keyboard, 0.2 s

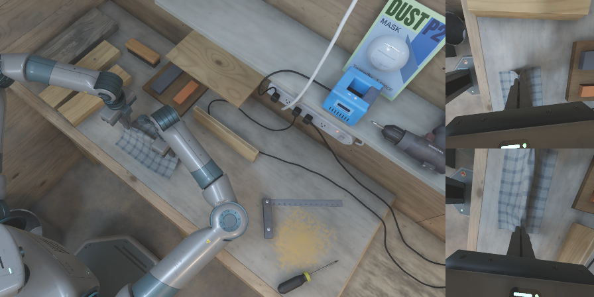R -119 1117 445, 0 100 0, 53 0 85, 3. L -294 1116 553, 0 100 0, 53 0 85, 3. Base. Camera 1193, 5 92 38, 100 -6 0

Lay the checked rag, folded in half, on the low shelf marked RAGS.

R> d10 r38 w6 i3 l2 x3 L> d7 r38 w9 i3 l2 x3
